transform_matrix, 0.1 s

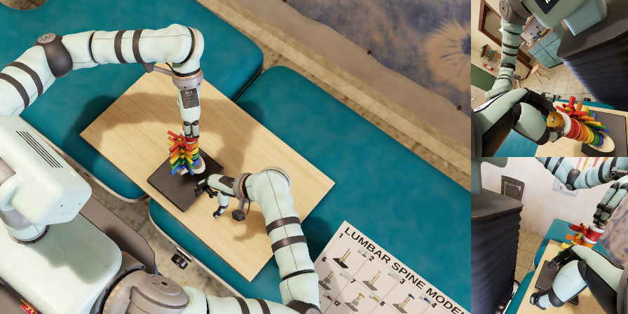R 331 -125 916, -45 9 -89, 17 98 1, 34, tips 12 7 104, 13 71 105, 5 36 62. L 421 2 1017, 0 0 -100, 60 80 0, 23, tips 13 -21 104, 20 -58 105, 5 -57 105. Camera -39 -423 2339, 33 21 -92, 62 -78 4
right matrix: -0.874 0.174 -0.454 0.331 0.151 0.985 0.087 -0.125 0.462 0.008 -0.887 0.916; gripper: 0.034; thumb: 0.012 0.007 0.104; index: 0.013 0.071 0.105; middle: 0.005 0.036 0.062
left matrix: -0.800 0.600 -0.001 0.421 0.600 0.800 -0.003 0.002 -0.001 -0.003 -1.000 1.017; gripper: 0.023; thumb: 0.013 -0.021 0.104; index: 0.020 -0.058 0.105; middle: 0.005 -0.057 0.105

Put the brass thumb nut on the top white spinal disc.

right matrix: -0.874 0.174 -0.454 0.331 0.151 0.985 0.088 -0.125 0.462 0.008 -0.887 0.916; thumb: 0.013 0.007 0.104
left matrix: -0.472 0.882 -0.004 0.421 0.882 0.472 -0.002 0.001 0.000 -0.004 -1.000 1.016; gripper: 0.008; thumb: 0.013 -0.030 0.102; index: 0.020 -0.053 0.104; middle: 0.005 -0.052 0.103
